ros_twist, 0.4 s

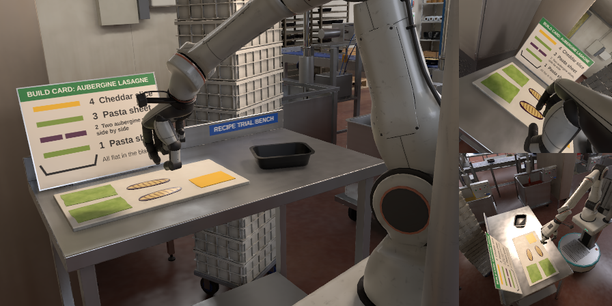R 673 85 1019, 1 -1 -100, 100 -8 2, 20, tips 24 38 154, 24 96 156, 9 62 105, -14 57 94, -30 56 85. Camera -247 625 1387, 74 -60 -31, -64 -76 -5

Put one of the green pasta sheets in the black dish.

twist: {linear: {x: 0.123, y: 0.179, z: -0.080}, angular: {x: -0.01, y: -0.01, z: -0.03}}
gripper: {position: 0.020}
thumb: {thumb_x: 0.000, thumb_y: 0.000, thumb_z: 0.000}
index: {index_x: 0.000, index_y: 0.000, index_z: 0.000}
middle: {middle_x: 0.000, middle_y: 0.000, middle_z: 0.000}
ring: {ring_x: 0.000, ring_y: 0.000, ring_z: 0.000}
little: {little_x: 0.000, little_y: 0.000, little_z: 0.000}
